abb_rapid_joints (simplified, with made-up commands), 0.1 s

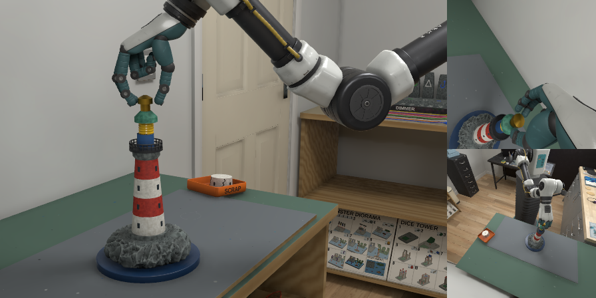R joints 53 5 81 -7 -98 12, 624 -299 1146, -1 -1 -100, 95 -32 -1, 28, tips 14 25 124, 24 69 126, 6 68 125, -10 42 60, -22 40 54. Torso joints 432. Base. Camera 764 613 1268, -28 -93 -22, -96 29 1
MoveAbsJ [52.5,4.8,81.4,-7.1,-98.3,12.3], v10, fine, tool0;
g_MoveTo 27.9;
Set_thumb [14.3,25.4,124.1];
Set_index [24.3,68.7,125.7];
Set_middle [5.7,67.9,125.4];
Set_ring [-10.1,41.5,59.6];
Set_little [-22.0,40.4,54.3];
Set_torso [432.1];
Set_base [0.0,0.0,0.0];

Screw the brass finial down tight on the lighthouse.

MoveAbsJ [53.3,12.6,81.9,19.0,-99.2,-10.0], v1500, fine, tool0;
g_MoveTo 28.2;
Set_thumb [15.1,25.3,124.1];
Set_index [24.3,68.4,125.7];
Set_middle [6.7,67.9,125.4];
Set_ring [-10.1,40.6,62.3];
Set_little [-22.0,40.4,57.3];
Set_base [-0.1,0.1,0.0];
